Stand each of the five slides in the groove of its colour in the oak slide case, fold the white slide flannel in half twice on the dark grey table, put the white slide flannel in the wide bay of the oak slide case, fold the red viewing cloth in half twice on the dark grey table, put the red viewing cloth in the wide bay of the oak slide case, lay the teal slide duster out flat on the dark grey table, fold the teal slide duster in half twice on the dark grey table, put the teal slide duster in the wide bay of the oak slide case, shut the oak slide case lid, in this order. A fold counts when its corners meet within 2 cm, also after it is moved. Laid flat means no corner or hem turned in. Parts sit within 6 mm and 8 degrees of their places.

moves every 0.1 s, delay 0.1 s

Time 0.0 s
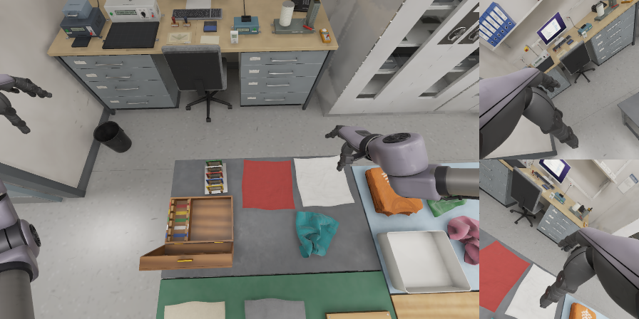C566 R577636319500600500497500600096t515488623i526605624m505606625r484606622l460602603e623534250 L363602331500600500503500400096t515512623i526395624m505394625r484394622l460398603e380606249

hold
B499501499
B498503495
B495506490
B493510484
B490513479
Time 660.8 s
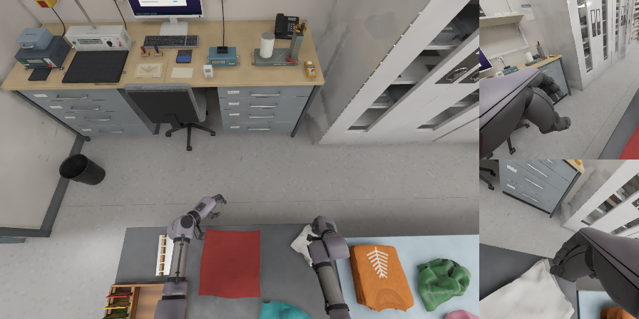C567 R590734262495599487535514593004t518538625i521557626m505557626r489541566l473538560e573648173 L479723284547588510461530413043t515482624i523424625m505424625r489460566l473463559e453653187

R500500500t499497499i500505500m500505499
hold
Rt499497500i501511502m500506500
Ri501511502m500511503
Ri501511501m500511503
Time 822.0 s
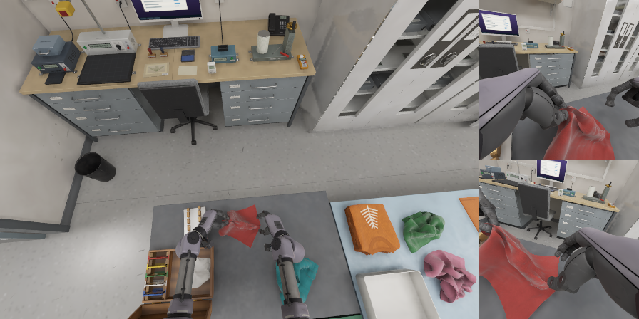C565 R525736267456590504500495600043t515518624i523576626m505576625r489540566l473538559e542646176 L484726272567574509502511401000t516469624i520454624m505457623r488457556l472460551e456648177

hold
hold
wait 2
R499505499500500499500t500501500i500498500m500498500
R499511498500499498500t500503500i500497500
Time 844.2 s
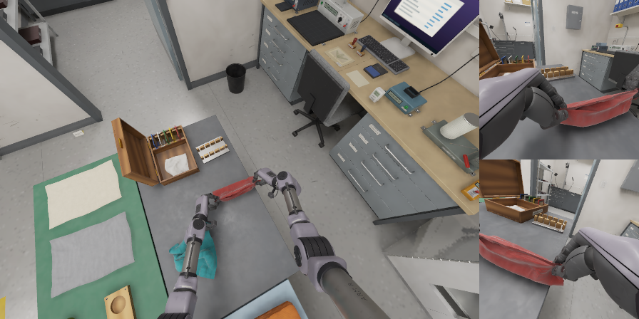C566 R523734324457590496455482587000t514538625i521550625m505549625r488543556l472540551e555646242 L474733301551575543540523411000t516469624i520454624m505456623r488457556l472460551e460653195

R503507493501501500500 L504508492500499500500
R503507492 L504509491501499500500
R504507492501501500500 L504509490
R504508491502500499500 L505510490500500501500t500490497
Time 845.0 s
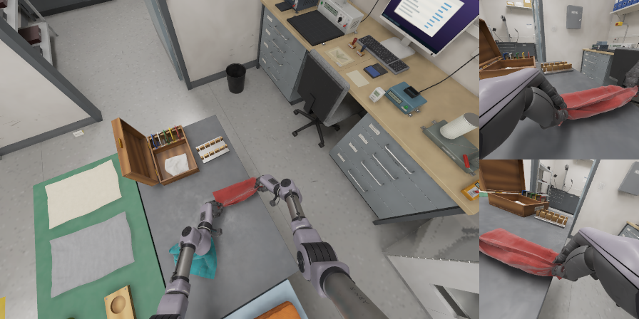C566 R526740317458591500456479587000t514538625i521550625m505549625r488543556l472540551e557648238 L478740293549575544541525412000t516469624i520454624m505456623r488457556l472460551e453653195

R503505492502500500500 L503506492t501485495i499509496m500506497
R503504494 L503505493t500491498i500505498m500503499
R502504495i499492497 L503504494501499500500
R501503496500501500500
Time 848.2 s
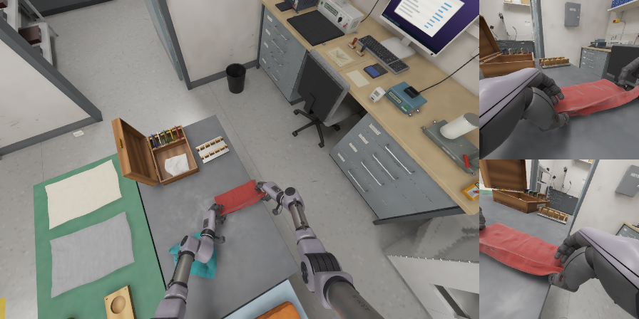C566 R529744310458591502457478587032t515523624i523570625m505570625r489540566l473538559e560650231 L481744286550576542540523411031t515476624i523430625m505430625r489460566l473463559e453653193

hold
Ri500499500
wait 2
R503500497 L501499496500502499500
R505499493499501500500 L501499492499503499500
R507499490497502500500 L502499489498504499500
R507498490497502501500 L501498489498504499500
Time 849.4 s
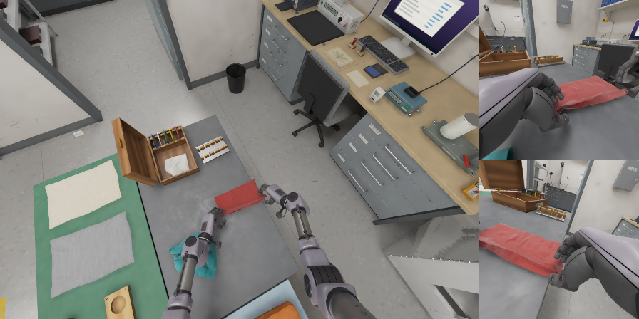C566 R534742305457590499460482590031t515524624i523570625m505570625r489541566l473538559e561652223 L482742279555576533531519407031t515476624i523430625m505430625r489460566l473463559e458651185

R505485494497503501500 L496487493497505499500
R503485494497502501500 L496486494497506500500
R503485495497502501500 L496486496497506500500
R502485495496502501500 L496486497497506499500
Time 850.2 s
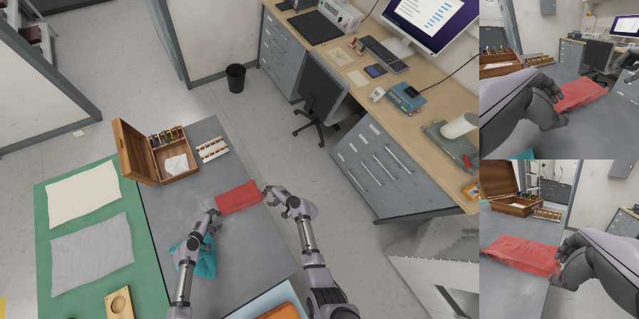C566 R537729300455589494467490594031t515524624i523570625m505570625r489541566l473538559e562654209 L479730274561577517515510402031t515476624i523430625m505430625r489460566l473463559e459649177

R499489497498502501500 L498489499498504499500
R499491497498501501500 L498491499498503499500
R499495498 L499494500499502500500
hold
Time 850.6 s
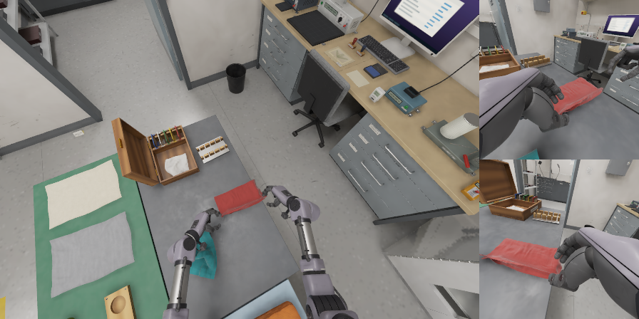C566 R536725298454588492469492595031t515524624i523570625m505570625r489541566l473538559e561654205 L478725274563577511509507401031t515476624i523430625m505430625r489460566l473463559e458649176

hold
hold
R498501502500500499500 L500500506499499500500
R496502503 L501501512497499500500
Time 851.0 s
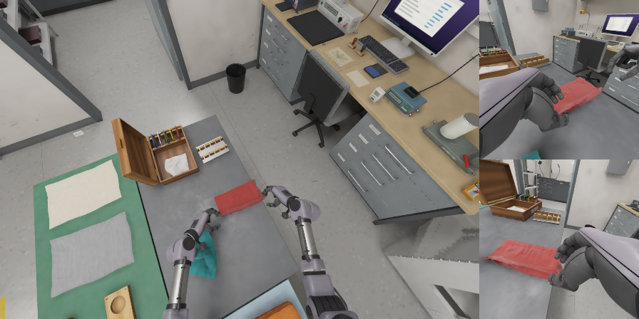C566 R536724298454588492469492595031t515524624i523570625m505570625r489541566l473538559e561654205 L478725274563577510508506401031t515476624i523430625m505430625r489460566l473463559e458649176

R494502505500499499500 L501502516496499501500
R494502505 L501503516496498501500
R494503505500499499500 L501505517495498501500
R494504505500498499500 L501506518495498501500
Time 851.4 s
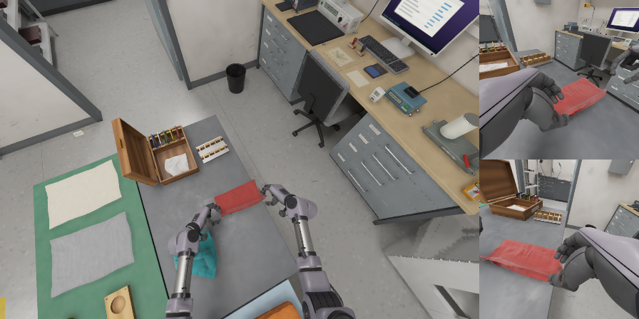C566 R534725300455589491468493595031t515524624i523570625m505570625r489541566l473538559e559654207 L478726280562578507510501401031t515476624i523430625m505430625r489460566l473463559e460650181

R493503506501498499500 L500507518495498502500
R493503506501498499500 L500508517494497502500
R492504506 L500509516494497502500
R492504507500499499500 L500510516494497502500
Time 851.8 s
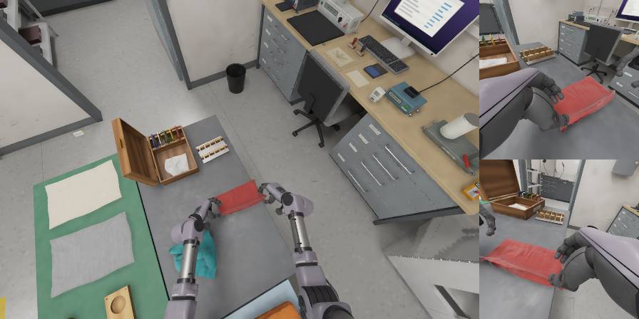C566 R531727302456590491465493594031t515524624i523570625m505570625r489541566l473538559e556653211 L478729288561579502514492401031t515476624i523430625m505430625r489460566l473463559e462652190

R492504507500498499500 L500512514495498501500
R493503507500498499500 L500513512495498501500
R493503506500498499500 L499514511495498502500
R492504506 L500514510495498501500
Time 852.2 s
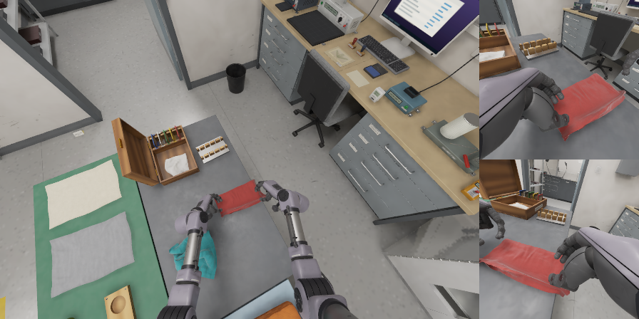C566 R527729305458590490463493593031t515524624i523570625m505570625r489541566l473538559e554653215 L478735294559580498517485403031t515476624i523430625m505430625r489460566l473463559e462652200

R492504506501499499500 L499513507496498501500
R493503505501498498500 L498512505497498501500
R494503505 L499511503498499501500
R495503505500499499500 L500510501
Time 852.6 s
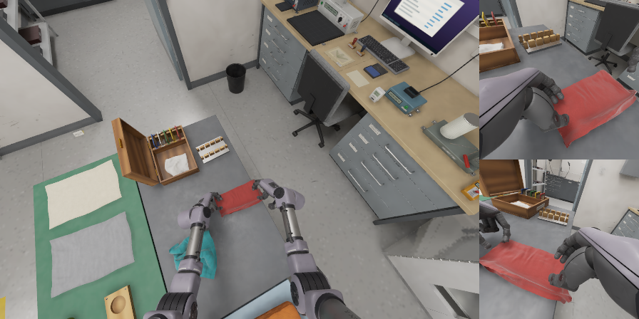C566 R524730308460591490461493592031t515524624i523570625m505570625r489541566l473538559e552652219 L478740296559581495520479404031t515476624i523430625m505430625r489460566l473463559e462652207

R495503504 L500507501
R496502504500499500500 L500505499
R497501502 L500503500
hold
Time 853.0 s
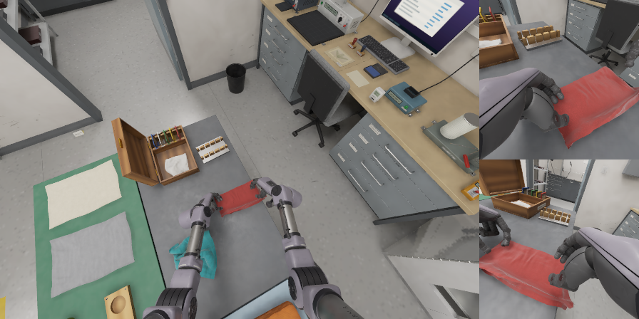C566 R522731310460591489459493591031t515524624i523570625m505570625r489541566l473538559e550652222 L478743296558581495520479404031t515476624i523430625m505430625r489460566l473463559e461652210

L500500500
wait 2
L501500499
L502500498
L502500497
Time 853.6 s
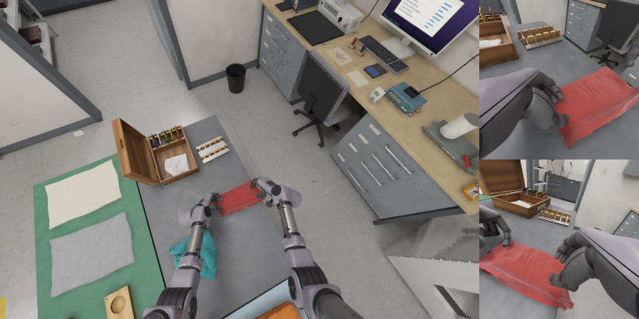C566 R522731310460591489459493591031t515524624i523570625m505570625r489541566l473538559e550652222 L478743296558581495520479404031t515476624i523430625m505430625r489460566l473463559e461652210

L502500496
L501500496
L501501497
hold
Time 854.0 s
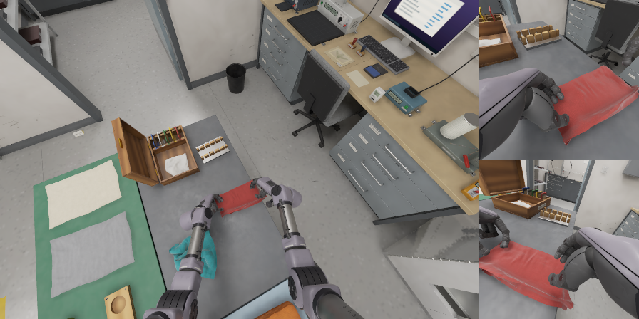C566 R522731310460591489459493591031t515524624i523570625m505570625r489541566l473538559e550652222 L479743295558581495520479404031t515476624i523430625m505430625r489460566l473463559e462652208

L501500499
hold
L500500500
hold
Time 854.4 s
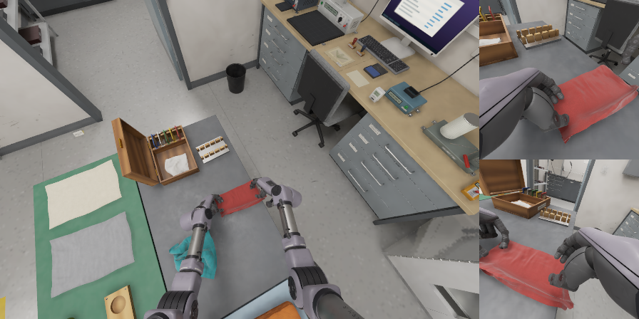C566 R522731310460591489459493591031t515524624i523570625m505570625r489541566l473538559e550652222 L479743294558581495520479404031t515476624i523430625m505430625r489460566l473463559e462652208

hold
hold
L499500501
hold
hold
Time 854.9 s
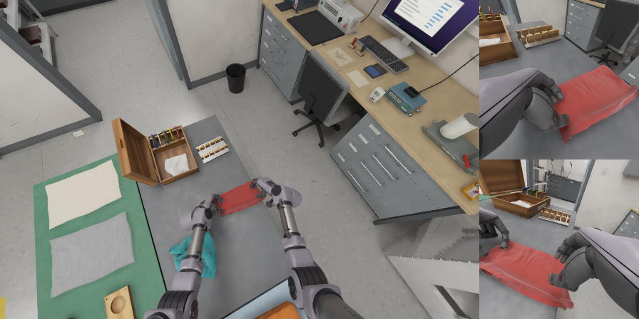C566 R522731310460591489459493591031t515524624i523570625m505570625r489541566l473538559e550652222 L479743295558581495520479404031t515476624i523430625m505430625r489460566l473463559e462652208

hold
hold
L500501499
L501501498
L502501497
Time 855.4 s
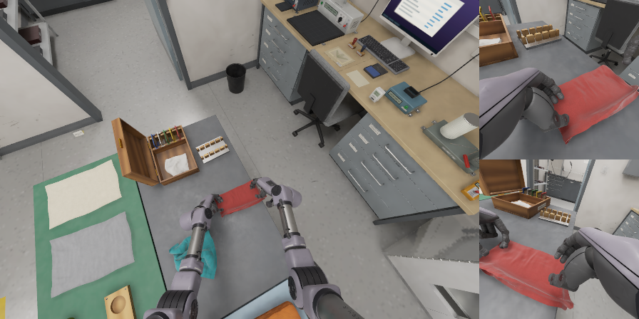C566 R522731310460591489459493591031t515524624i523570625m505570625r489541566l473538559e550652222 L479743295558581495520479404031t515476624i523430625m505430625r489460566l473463559e462652208

L502501497
L502500497
L501500496
L501501496
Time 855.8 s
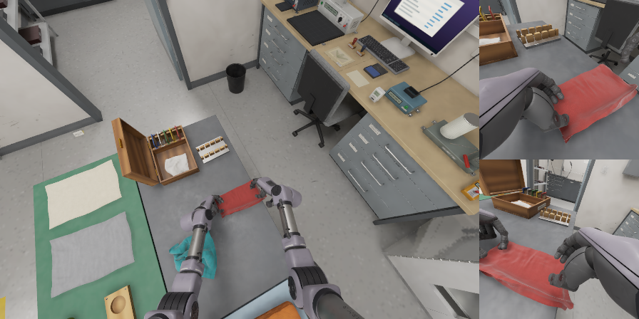C566 R522731310460591489459493591031t515524624i523570625m505570625r489541566l473538559e550652222 L479743293558581495520479404031t515476624i523430625m505430625r489460566l473463559e462652207

hold
Lm500499501
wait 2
L501496499
L501492499
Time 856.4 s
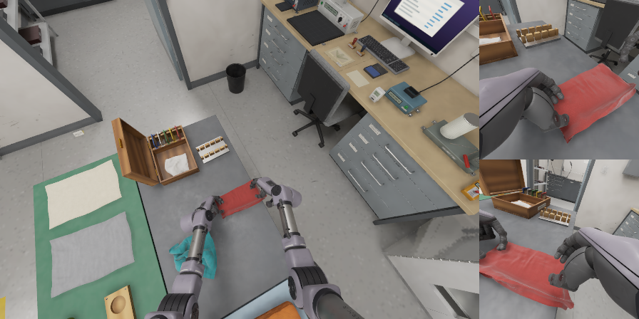C566 R522731310460591489459493591031t515524624i523570625m505570625r489541566l473538559e550652222 L480744293558581495520480404031t515476624i523430625m505430625r489460566l473463559e463652206

L501489500
L500488501
L498490502503502501500m500500499
L497494502505504502500
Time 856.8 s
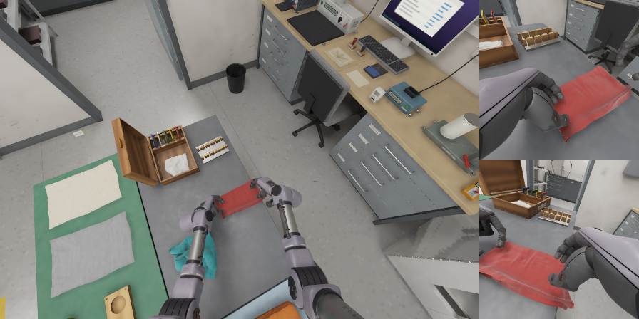C566 R522731310460591489459493591031t515524624i523570625m505570625r489541566l473538559e550652222 L480739293558581495520479404031t515476624i523430625m505430626r489460566l473463559e464652203

R500500500 L496496502507505502500
L495496503508505502500
L494496504508506503500
L494496504509507503500
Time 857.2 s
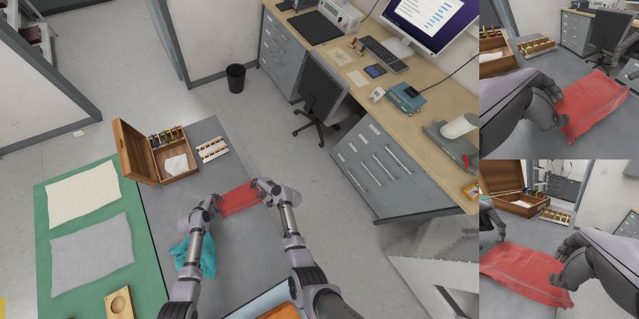C566 R522731310460591489459493591031t515524624i523570625m505570625r489541566l473538559e550652222 L478737294555583499514489402031t515476624i523430625m505430625r489460566l473463559e462653202

L494496504510507503500
R500500500 L493496503510507503500
L493496504510507503500
L493497505511508503500
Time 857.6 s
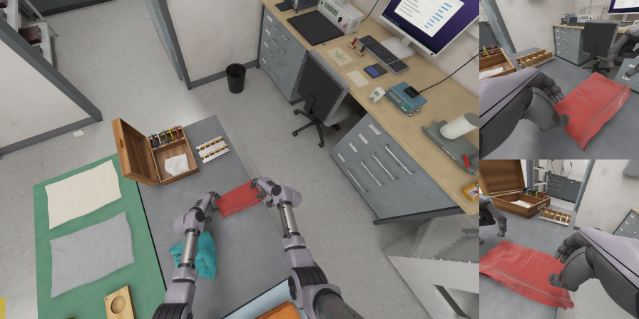C566 R522731310460591489459493591031t515524624i523570625m505570625r489541566l473538559e550652223 L475735296551586505504504400031t515476624i523430625m505430625r489460566l473463559e459653201

L492498504511508504500
L492499504511508504500
L492500505511508504500
L492500506512509504500
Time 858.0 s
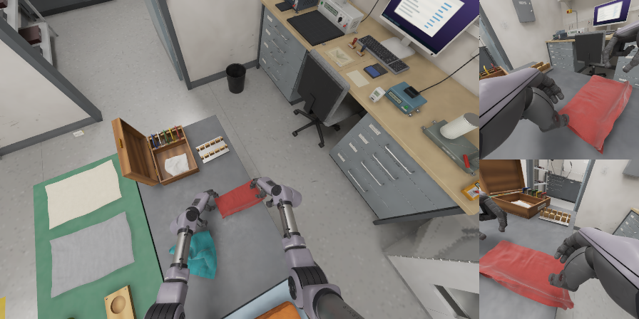C566 R522731310460591489459493591031t515524624i523570625m505570625r489541566l473538559e550652223 L472735298547587514492520402031t515476624i523430625m505430625r489460566l473463559e453653201

L492500506512509504500
L493501505511508503500
L493501505511508503500
L492501505511508504500
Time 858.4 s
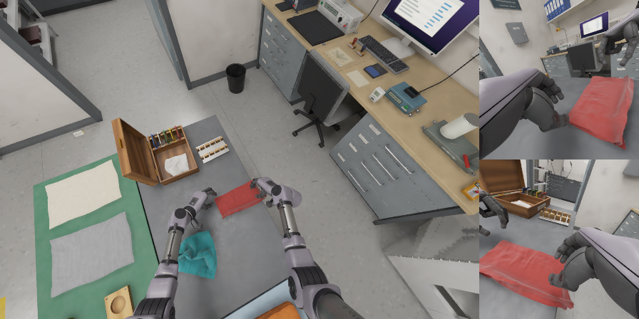C566 R522731310460591489459493591031t515524624i523570625m505570625r489541566l473538559e550652223 L468735301545587523478535409031t515476624i523430625m505430625r489460566l473463559e446654204

L493502505510508504500
L494502505510508503500
L493502506510507503500
L493502505509507503500
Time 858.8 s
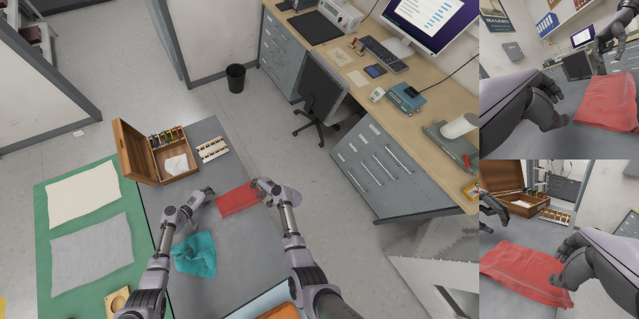C566 R522731310460591489459493591031t515524624i523570625m505570625r489541566l473538559e550652223 L465735303543585531466547419031t515476624i523430625m505430625r489460566l473463559e439653210

L494503504509507503500
L495503504508506502500
L495503504507505502500
L496503504506504502500
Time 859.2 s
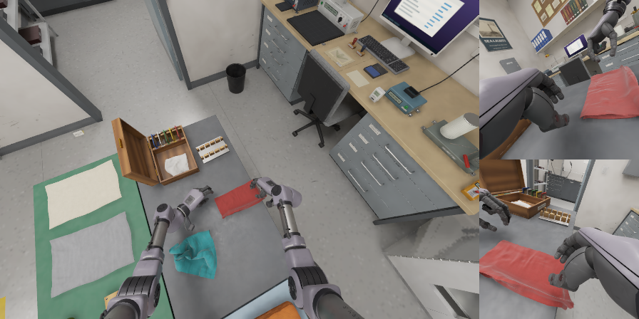C566 R522731310460591489459493591031t515524624i523570625m505570625r489541566l473538559e550652223 L463736305543582538456556430031t515476624i523430625m505430625r489460566l473463559e435651218

L498502502
L499500500501501500500
hold
L500500500
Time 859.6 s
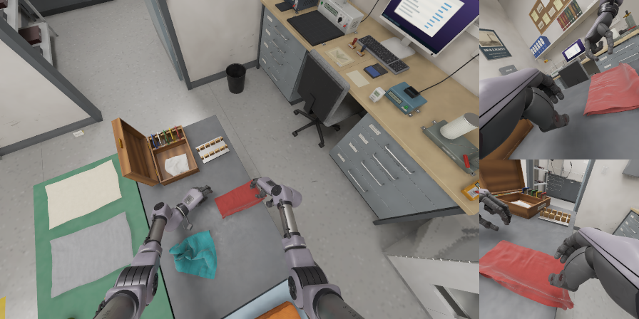C566 R522731310460591489459493591031t515524624i523570625m505570625r489541566l473538559e550652222 L462737306543580542453559435031t515476624i523430625m505430625r489460566l473463559e433650223

hold
B501503496
B503507488
B506512479
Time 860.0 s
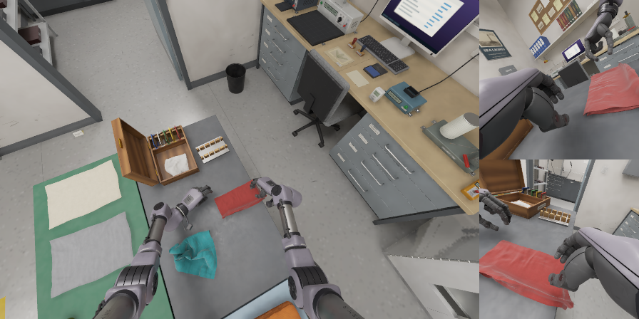C566 R523731310460591489460493591031t515524624i523570625m505570625r489541566l473538559e550652222 L462737307543580541453559435031t515476624i523430625m505430625r489460566l473463559e433650224

B509517470
B512522461
B514527454
B515531447
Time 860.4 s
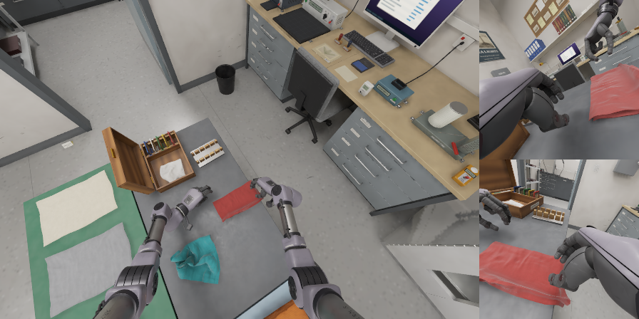C566 R520732309460591490461493592031t515524624i523570625m505570625r489541566l473538559e547653222 L459738307544580541452559435031t515476624i523430625m505430625r489460566l473463559e430651224

B517534440
B520536435
B522539431
B523542426
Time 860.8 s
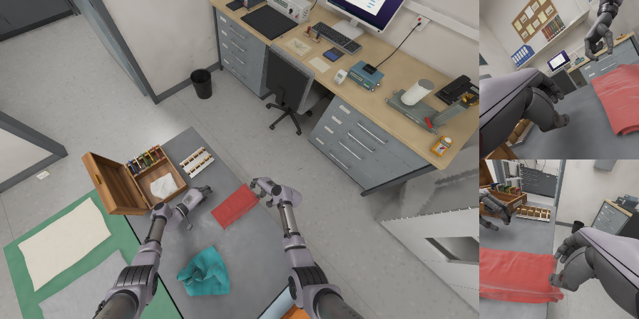C566 R516732309460591491463493593031t515524624i523570625m505570625r489541566l473538559e541653222 L455738309544580540450559436031t515476624i523430625m505430625r489460566l473463559e424651227

B524544422
R500500500500500499500 B525546418
B525546418
B526546417
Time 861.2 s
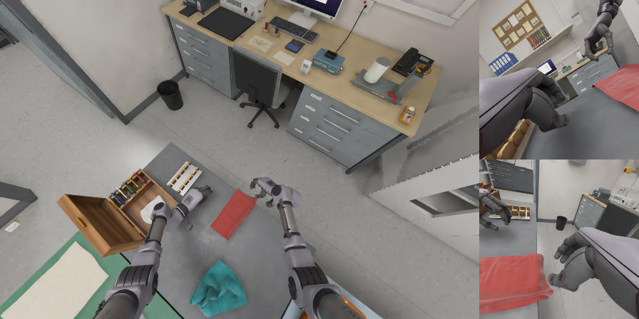C565 R519733314460591490461493592031t515524624i523570625m505570625r489541566l473538559e545653226 L458739311544580541452559435031t515476624i523430625m505430625r489460566l473463559e428651229

B526546418
B525545418
B524543422
R501501499 B523542425
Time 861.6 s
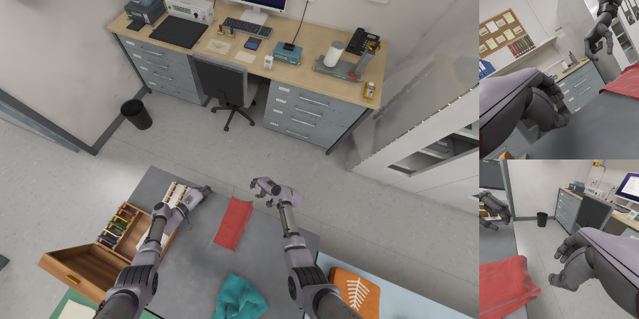C566 R525735308460591491462493592031t515524624i523570625m505570625r489541566l473538559e551656219 L465741306544580540451559436031t515476624i523430625m505430625r489460566l473463559e434654224

B522540430
B520537434
B518534440
B516531446
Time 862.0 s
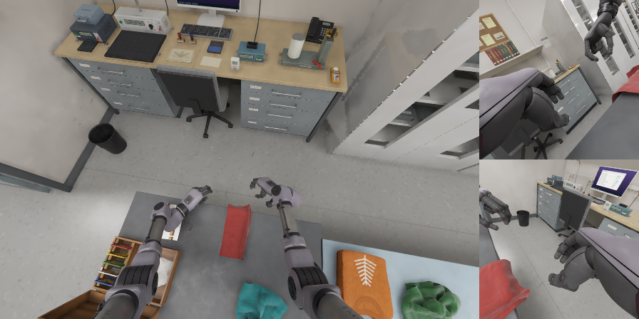C566 R524732305461591490461493592031t515524624i523570625m505570625r489541566l473538559e550653218 L463738304544580541451559436031t515476624i523430625m505430625r489460566l473463559e433651221

B513526454
B511521462
B509517469
B506513477
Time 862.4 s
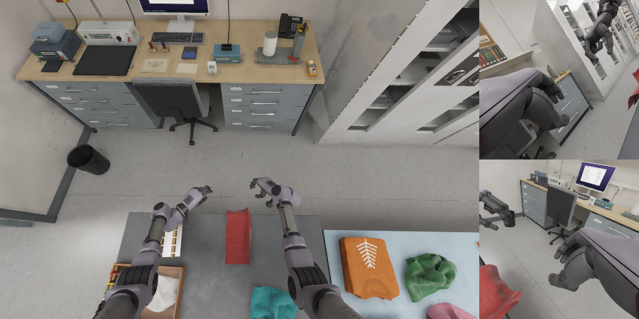C566 R521730310461591489459493591031t515524624i523570625m505570625r489541566l473538559e549651223 L460736307543580541453559435031t515476624i523430625m505430625r489460566l473463559e432649224

B504508486
hold
hold
hold
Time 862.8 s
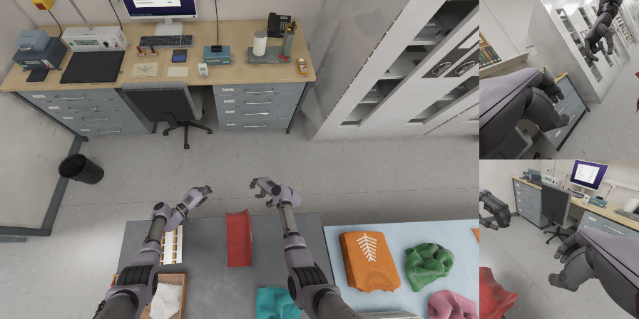C566 R523729311461591489459493591031t515524624i523570625m505570625r489541566l473538559e550649223 L462735308543580541453559435031t515476624i523430625m505430625r489460566l473463559e434647224

hold
hold
hold
Lt500504500i500498500m500502500
Lt498519500i501492500m500505501
